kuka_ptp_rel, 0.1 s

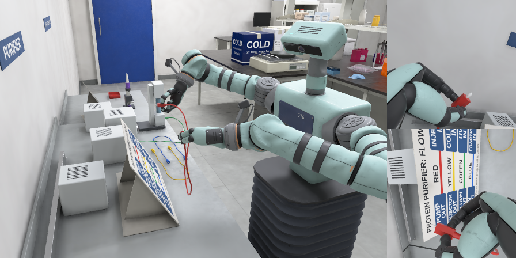R joints 86 69 -49 115 -127 92 1, 530 -142 1243, 81 54 -23, -10 -26 -96, 5, tips 15 25 91, 15 46 92, 5 38 53. L joints 71 79 -49 116 -133 35 -81, 548 152 1260, 31 -85 -43, -95 -24 -21, 3, tips 13 -28 104, 13 -49 105, 6 -38 54. Torso joints 296. Base. Camera 775 818 1582, -32 -86 -39, -94 35 1

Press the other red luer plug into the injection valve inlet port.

R: GRIP(0.0)
L: GRIP(0.0)
SET_base({forward 0.4, left -12.2, turn_left -0.03})
